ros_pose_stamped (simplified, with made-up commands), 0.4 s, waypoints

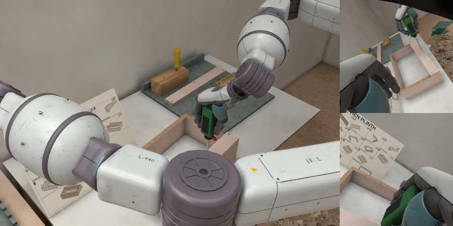R 538 92 310, -1 1 -100, 97 -25 -2, 35, tips 21 30 153, 33 86 154, 9 86 154. L 749 476 405, 0 0 -100, 8 100 0, 51, tips 21 -22 153, 30 -93 155, 6 -93 155. Base. Camera 189 902 1078, 40 -66 -63, -85 -52 0
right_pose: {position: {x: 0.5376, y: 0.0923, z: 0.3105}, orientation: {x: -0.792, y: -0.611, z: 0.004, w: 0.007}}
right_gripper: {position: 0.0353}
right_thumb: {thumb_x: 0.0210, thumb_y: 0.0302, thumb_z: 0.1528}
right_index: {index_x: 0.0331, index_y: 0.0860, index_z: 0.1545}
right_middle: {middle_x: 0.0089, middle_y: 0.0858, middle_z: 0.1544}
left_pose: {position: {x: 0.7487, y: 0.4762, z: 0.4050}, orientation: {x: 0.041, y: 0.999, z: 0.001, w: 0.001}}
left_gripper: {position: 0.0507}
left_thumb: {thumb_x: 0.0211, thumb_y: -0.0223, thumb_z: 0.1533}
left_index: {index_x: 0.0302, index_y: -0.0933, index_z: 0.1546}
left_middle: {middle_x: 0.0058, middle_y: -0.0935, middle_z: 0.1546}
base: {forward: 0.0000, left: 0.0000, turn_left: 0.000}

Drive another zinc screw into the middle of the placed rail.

right_pose: {position: {x: 0.5372, y: 0.0911, z: 0.3085}, orientation: {x: -0.791, y: -0.612, z: 0.002, w: 0.010}}
right_gripper: {position: 0.0204}
right_thumb: {thumb_x: 0.0256, thumb_y: 0.0698, thumb_z: 0.1379}
right_index: {index_x: 0.0308, index_y: 0.0635, index_z: 0.1476}
right_middle: {middle_x: 0.0079, middle_y: 0.0642, middle_z: 0.1461}
left_pose: {position: {x: 0.7490, y: 0.4742, z: 0.4067}, orientation: {x: 0.041, y: 0.999, z: 0.002, w: 0.002}}
left_gripper: {position: 0.0510}
left_thumb: {thumb_x: 0.0212, thumb_y: -0.0223, thumb_z: 0.1533}
left_index: {index_x: 0.0304, index_y: -0.0933, index_z: 0.1548}
left_middle: {middle_x: 0.0053, middle_y: -0.0932, middle_z: 0.1546}
base: {forward: 0.0000, left: -0.0001, turn_left: 0.000}
